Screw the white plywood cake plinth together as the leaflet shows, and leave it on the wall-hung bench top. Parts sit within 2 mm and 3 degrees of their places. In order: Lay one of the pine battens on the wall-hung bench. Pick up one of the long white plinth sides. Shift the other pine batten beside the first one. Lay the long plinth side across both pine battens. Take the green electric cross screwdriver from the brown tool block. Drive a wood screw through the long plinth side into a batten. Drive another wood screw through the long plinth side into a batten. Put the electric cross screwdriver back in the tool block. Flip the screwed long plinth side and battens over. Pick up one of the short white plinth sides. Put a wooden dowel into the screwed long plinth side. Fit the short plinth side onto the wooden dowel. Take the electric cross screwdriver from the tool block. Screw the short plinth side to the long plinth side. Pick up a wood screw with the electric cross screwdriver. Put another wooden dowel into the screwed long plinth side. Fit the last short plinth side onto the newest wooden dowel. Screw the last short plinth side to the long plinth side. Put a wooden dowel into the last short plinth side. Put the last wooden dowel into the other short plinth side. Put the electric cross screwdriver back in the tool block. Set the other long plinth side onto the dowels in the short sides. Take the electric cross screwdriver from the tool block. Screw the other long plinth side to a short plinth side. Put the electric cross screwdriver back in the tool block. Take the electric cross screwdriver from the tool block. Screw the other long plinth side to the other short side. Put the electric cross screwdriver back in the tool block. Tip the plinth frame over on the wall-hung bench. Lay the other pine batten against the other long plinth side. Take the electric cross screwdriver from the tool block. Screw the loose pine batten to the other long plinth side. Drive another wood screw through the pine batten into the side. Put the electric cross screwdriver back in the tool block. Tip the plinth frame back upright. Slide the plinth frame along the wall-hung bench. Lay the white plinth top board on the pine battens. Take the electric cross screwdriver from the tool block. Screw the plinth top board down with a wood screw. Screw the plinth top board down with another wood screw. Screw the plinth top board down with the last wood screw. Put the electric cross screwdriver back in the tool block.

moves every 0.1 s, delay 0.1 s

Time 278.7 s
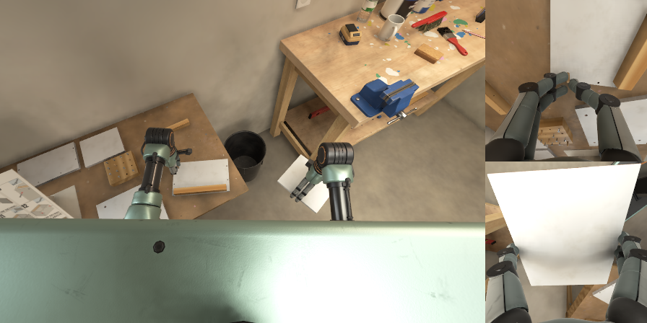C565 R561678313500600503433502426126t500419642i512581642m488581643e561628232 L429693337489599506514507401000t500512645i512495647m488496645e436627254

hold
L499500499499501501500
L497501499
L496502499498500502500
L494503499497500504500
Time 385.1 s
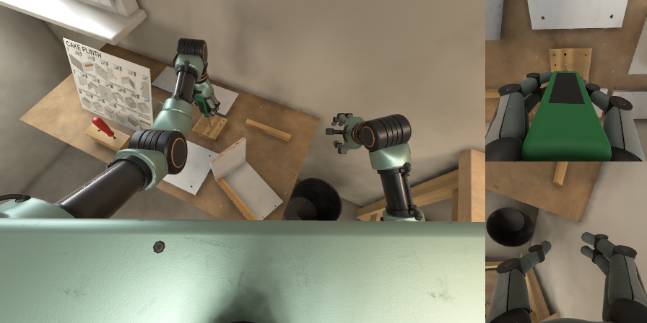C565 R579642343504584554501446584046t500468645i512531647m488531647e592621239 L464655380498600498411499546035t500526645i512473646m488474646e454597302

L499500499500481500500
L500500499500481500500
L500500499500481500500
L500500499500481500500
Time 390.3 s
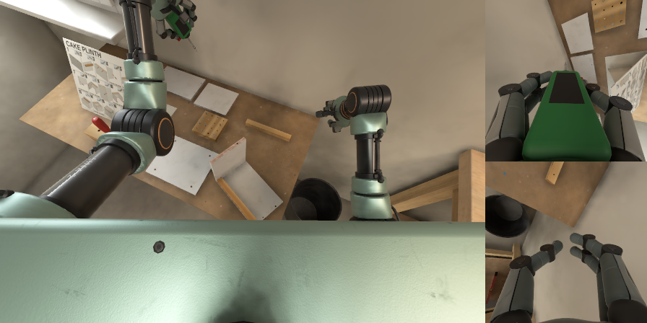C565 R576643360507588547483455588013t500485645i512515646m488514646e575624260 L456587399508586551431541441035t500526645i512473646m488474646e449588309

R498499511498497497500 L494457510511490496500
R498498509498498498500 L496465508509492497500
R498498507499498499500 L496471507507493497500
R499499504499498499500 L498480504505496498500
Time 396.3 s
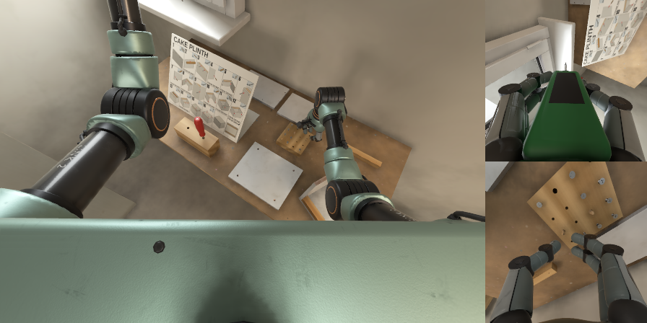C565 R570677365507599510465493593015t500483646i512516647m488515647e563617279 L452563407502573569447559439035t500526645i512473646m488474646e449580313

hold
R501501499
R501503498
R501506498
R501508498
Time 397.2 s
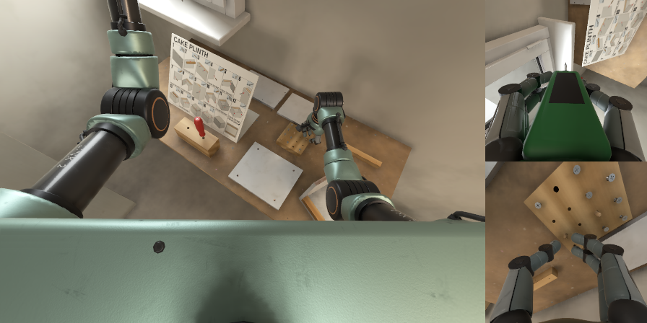C565 R571683365507599510465493593015t500483646i512516647m488515647e564617279 L452563407502573569447559439035t500526645i512473646m488474646e449580313

R500503499
R500501499
hold
hold
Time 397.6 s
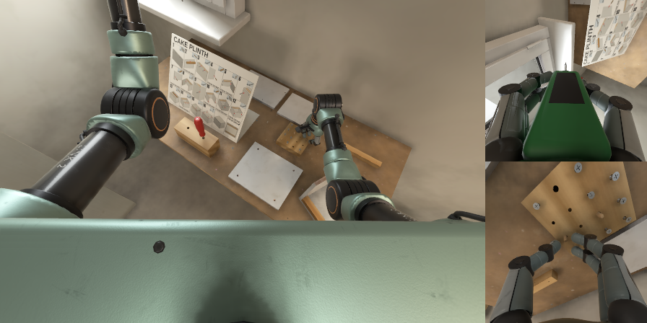C565 R571684365507599510465493593015t500483646i512516647m488515647e564617279 L452563407502573569447559439035t500526645i512473646m488474646e449580313

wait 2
R499500499
R499501499
hold
R500500499
hold
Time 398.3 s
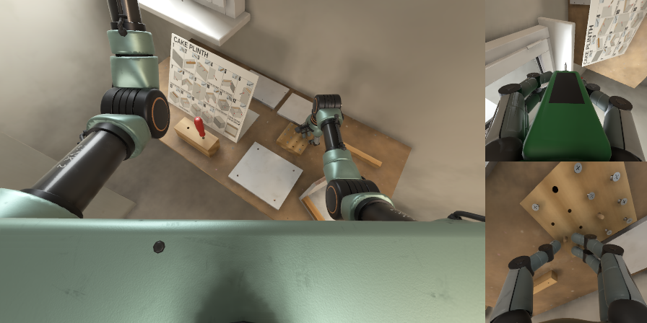C565 R570685365507599510465493593015t500483646i512516647m488515647e564617280 L452563407502573569447559439035t500526645i512473646m488474646e449580313

R500500498
hold
hold
hold
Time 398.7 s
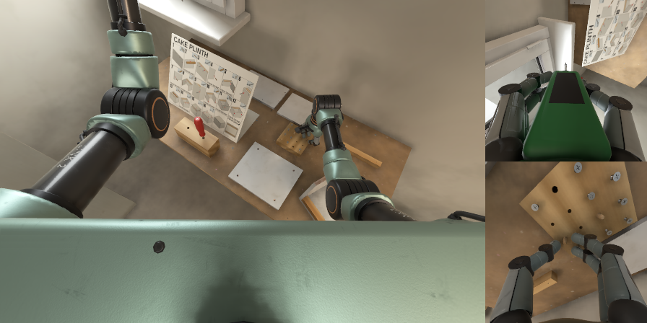C565 R570685365507599510465493593015t500483646i512516647m488515647e564617280 L452563407502573569447559439035t500526645i512473646m488474646e449580313

hold
hold
hold
R500499499
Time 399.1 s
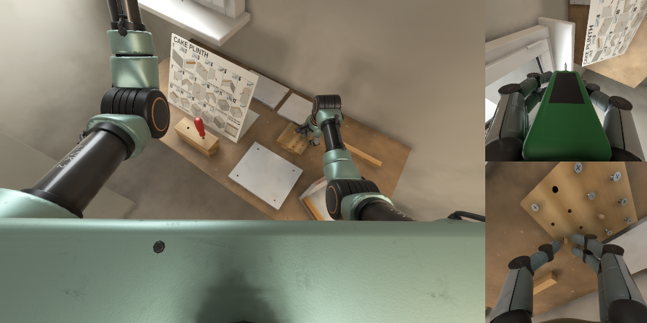C565 R570685365507599510465493593016t500483646i512516647m488515647e564617280 L452563407502573569447559439035t500526645i512473646m488474646e449580313

hold
hold
hold
hold
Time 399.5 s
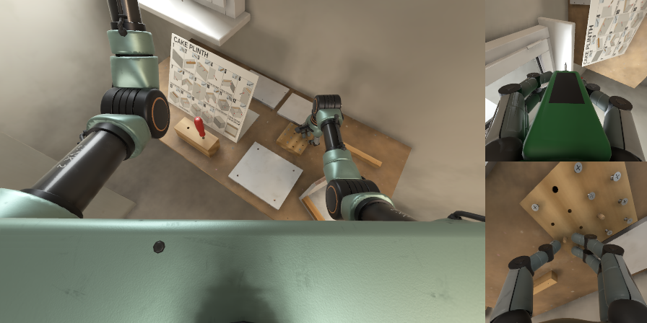C565 R570685365507599510465493593016t500483646i512516647m488515647e564617280 L452563407502573569447559439035t500526645i512473646m488474646e449580313

Rt500505500i500495500m500495500
hold
Rt500503500i500495500m500495500
Rt500500499i500495500m500495500
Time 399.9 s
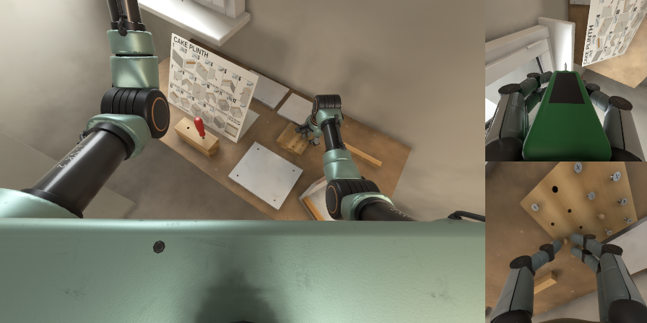C565 R570685365507599510465493593012t500485646i512514647m488513647e564617280 L452563407502573569447559439035t500526645i512473646m488474646e449580313

Ri500495500m500495500
Ri500495500m500495500
Ri500494500m500495500
Rt500502499i500499499m500499499
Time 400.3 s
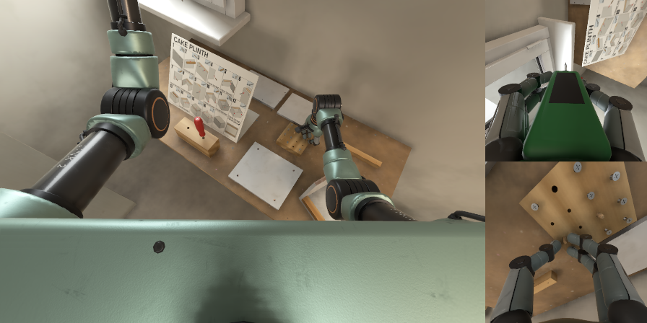C565 R570685365507599510465493593008t500484646i512509647m488507647e564617280 L452563407502573569447559439035t500526645i512473646m488474646e449580313

Rt500506498i500497498m500498498
Rm500498498
Rm500499499
Rt500503499i500499500
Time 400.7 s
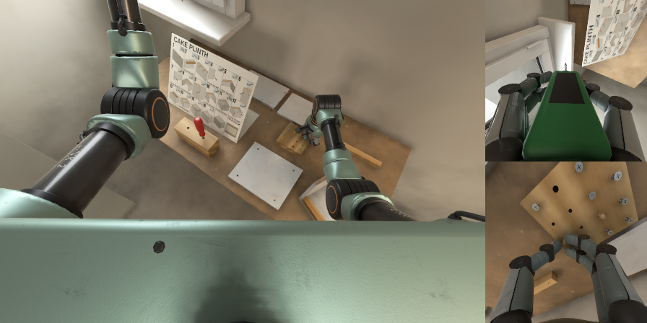C565 R570685365507599510465493593003t500486645i512507646m488504645e564617280 L452563407502573569447559439035t500526645i512473646m488474646e448580313

hold
hold
hold
R500495499t500504499
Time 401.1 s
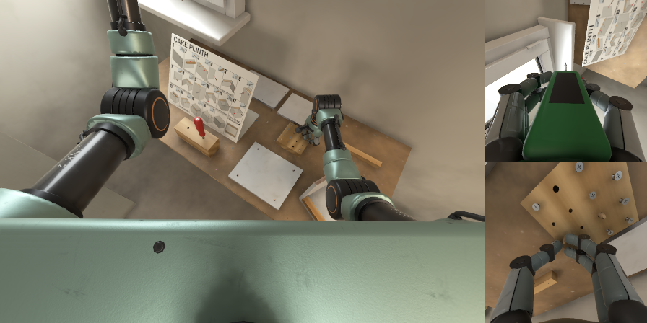C565 R570685365507599510465493593003t500485645i512507646m488504645e564617280 L452563407502573569447559439035t500526645i512473646m488474646e449580313

R500490499
R500485498i500498499m500499500
R500482498t500502499i500498499
R500484498t500502501i500498501m500500502 Li500532488m500536483
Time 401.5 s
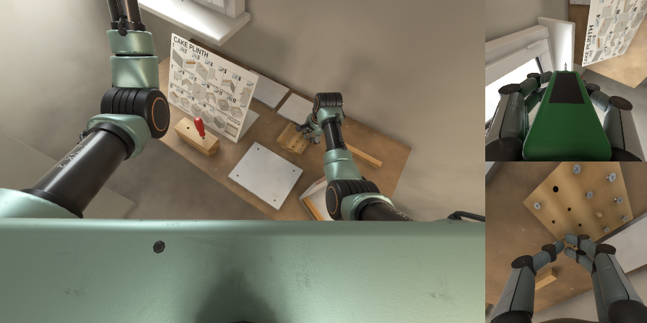C565 R570681365507599510465493593000t500489644i512506645m488504645e564617279 L452563407502573569447559439035t500526645i512473646m488474646e449580313

Rt500502501
Rt500502501
Rt500504500
Rt500500499
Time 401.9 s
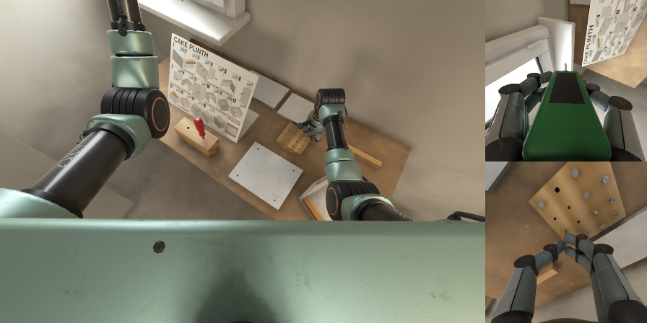C565 R570678365507599510465493593000t500491645i512504647m488504647e564617279 L452563407502573569447559439035t500526645i512473646m488474646e449580313

R500500498t500498500i500501500m500501500
R500501498t500494501i500506500m500506500
R500504498t500492501i500511500m500511500
R501505498t500492501i500511500m500511500
R501506498t500495500
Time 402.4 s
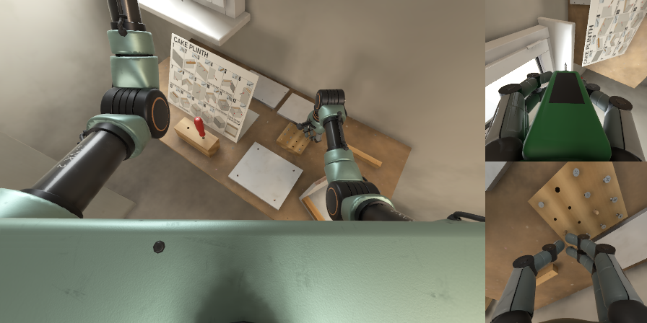C565 R570680364507599510465493593004t500488646i512509647m488508647e564617279 L452563407502573569447559439035t500526645i512473646m488474646e449580313

R500506498
R500505498
R500503499
R500502499
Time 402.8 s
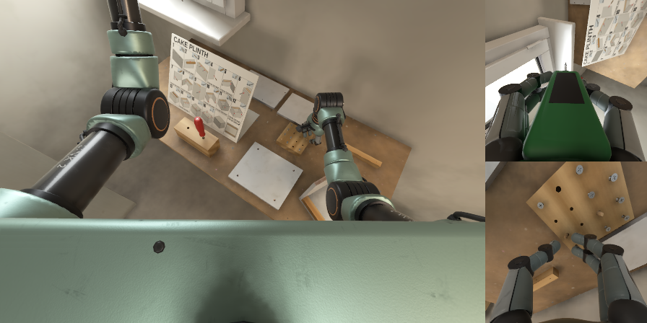C565 R571682364507599510465493593016t500483646i512516647m488516647e564617279 L452563407502573569447559439035t500526645i512473646m488474646e449580313

R500501499
hold
hold
hold
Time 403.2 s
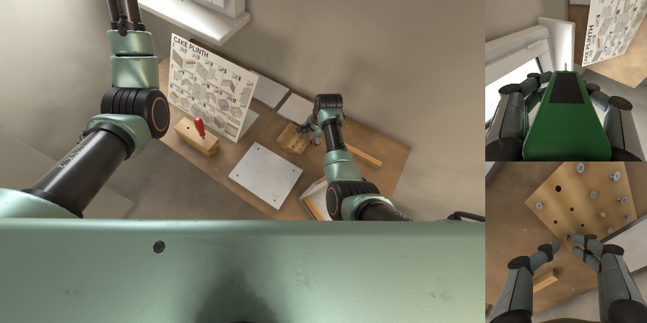C565 R571684364507599510465493593016t500483646i512516647m488516647e564617279 L452563407502573569447559439035t500526645i512473646m488474646e449580313

hold
hold
hold
R499500499
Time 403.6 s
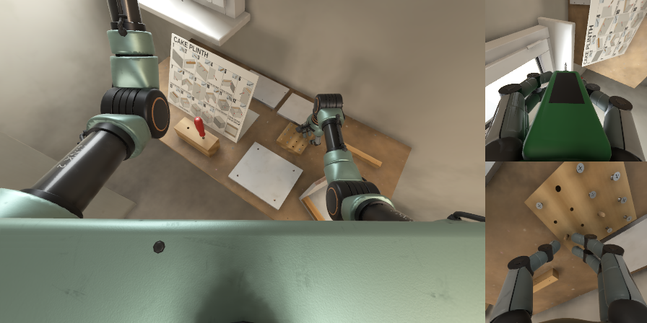C565 R571683364507599510465493593016t500483646i512516647m488516647e564617279 L452563407502573569447559439035t500526645i512473646m488474646e449580313

R499501499
R500502499
R500501499
R500501499
